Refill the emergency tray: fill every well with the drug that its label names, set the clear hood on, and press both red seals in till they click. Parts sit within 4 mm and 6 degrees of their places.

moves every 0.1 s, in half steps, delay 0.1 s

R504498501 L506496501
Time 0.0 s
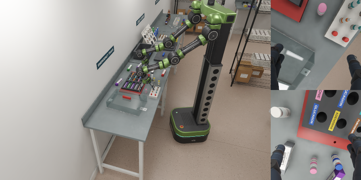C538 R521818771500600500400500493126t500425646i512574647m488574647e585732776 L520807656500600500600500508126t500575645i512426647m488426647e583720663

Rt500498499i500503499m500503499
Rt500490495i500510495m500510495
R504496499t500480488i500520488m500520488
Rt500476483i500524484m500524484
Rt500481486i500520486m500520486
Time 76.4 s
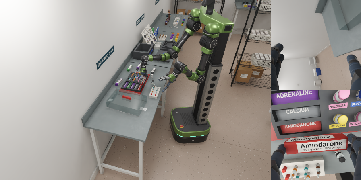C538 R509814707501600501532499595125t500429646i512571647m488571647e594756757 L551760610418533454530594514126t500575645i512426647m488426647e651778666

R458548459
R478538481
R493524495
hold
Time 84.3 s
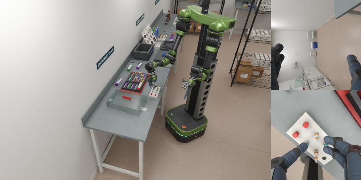C538 R538813677500600500444500583025t500478646i512521647m488520647e591769750 L596760582442533426522594524126t500575645i512426647m488426647e667778673

Rt500503499i500498500
Rt500507498i500496499m500495499
R500498500t500502500i500499500m500499500
Ri500499500
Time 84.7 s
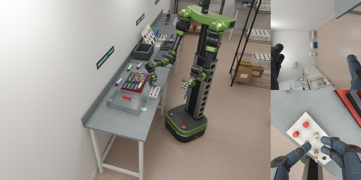C538 R538813677500600500444500583016t500484645i512517646m488516646e591769749 L596760582442533426522594524126t500575645i512426647m488426647e667778673

Rt500498501
Rm500501500
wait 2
R502512502
R502528502
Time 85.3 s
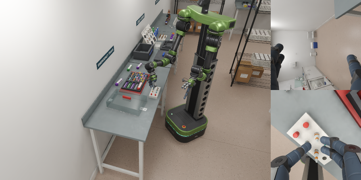C538 R537814677500600500444500583018t500482646i512517646m488517646e591769749 L596760582442533426522594524126t500575645i512426647m488426647e667778673

R503550504
R503562504
R501562504
R500550502
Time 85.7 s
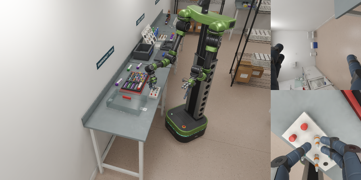C538 R538823677500600500444500583018t500482646i512517646m488517646e592769750 L596760582442533426522594524126t500575645i512426647m488426647e667778673

R500530502
hold
hold
R502500502
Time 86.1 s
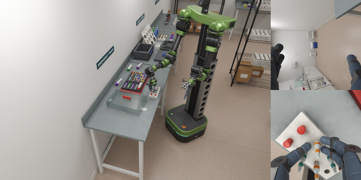C538 R538827677500600500444500583018t500482646i512517646m488517646e592769750 L596760582442533426522594524126t500575645i512426647m488426647e667778673

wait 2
Rt500505500i500496500m500495500
hold
Rt500506500i500496500
Rt500506500i500495500m500495500
Rt500506500m500495500
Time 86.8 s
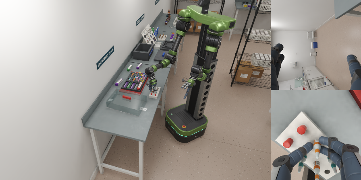C538 R538827677500600500444500583009t500487646i512514646m488513647e592769750 L596760582442533426522594524126t500575645i512426647m488426647e667778673

Rt500501500i500495500m500499500
Rt500503498i500499499m500498499
Rt500506497i500496498m500495498
Rt500509496i500496498m500494497
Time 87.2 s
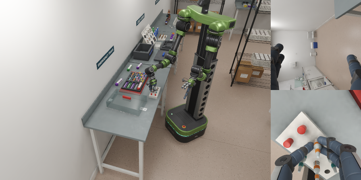C538 R538827677500600500444500583006t500489646i512512647m488512647e592769750 L596760582442533426522594524126t500575645i512426647m488426647e667778673

Rt500507497m500495498
R500488502m500495498
R500472502
R499444504i500495498m500494498
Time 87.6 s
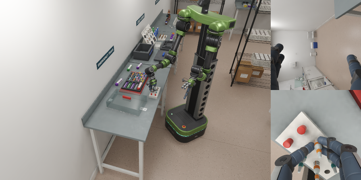C538 R538826677500600500444500583005t500490645i512512646m488511647e592769750 L596760582442533426522594524126t500575645i512426647m488426647e667778673

R497416507
R480408526500502498500
R453420557500506498500
R427444584500510500500t500507497i500494498m500493497
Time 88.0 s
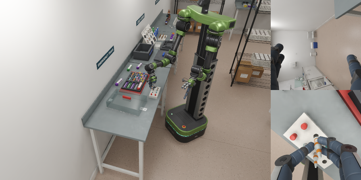C538 R536814679500600500444500583004t500490645i512512646m488511647e590769751 L597760582442533426522595524126t500575645i512426647m488426647e667778673

R414464600500512500500t500508497
R409478607500512500500
R407486609500512500500
R407492608500512500500
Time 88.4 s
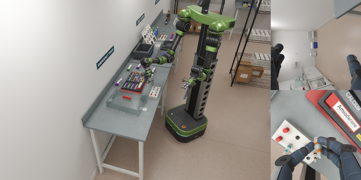C538 R521807695500600499450501587004t500490645i512512646m488511646e584768756 L596760582442533426522594524126t500575645i512426647m488426647e667778673

R407496608502514500500
R407500608502514500500
R407506608502512502500
R407512608500512502500
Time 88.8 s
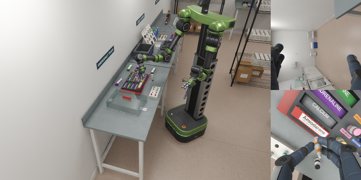C538 R505807713501600500457501590004t500490645i512512646m488511646e576764761 L596760582442533426522595524126t500575645i512426647m488426647e667778673

R409518605500512502500
R414526600500512500500
R420536591500512500500
R439544571
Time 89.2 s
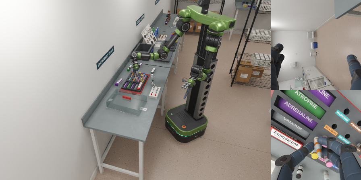C538 R489811730501600499463501593004t500490645i512512646m488511646e566759767 L596759582442533426522595524126t500575645i512426647m488426647e667778673

R465548545500506502500
R487540520
R499524506
hold
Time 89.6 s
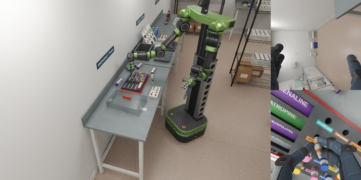C538 R483819738501600499467501594004t500490645i512512646m488511646e562756769 L596759582442533426522594524126t500575645i512426647m488426647e667778673

hold
hold
hold
hold
hold
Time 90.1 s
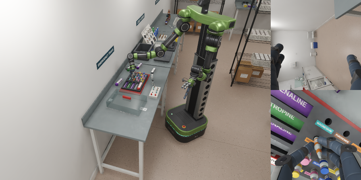C538 R483819738500600500467500594004t500490645i512512646m488511646e562756768 L596759582442533426522594524126t500575645i512426647m488426647e667778673

hold
R504498499i500493497m500493497
hold
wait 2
R502498500502500500500
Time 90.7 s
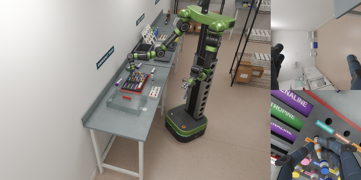C538 R483819738500600500467500594004t500490645i512511646m488511646e562757768 L596759582442533426522595524126t500575645i512426647m488426647e667778673

R502500500507500503500
R504502497511500504500
R504506497
R504510499
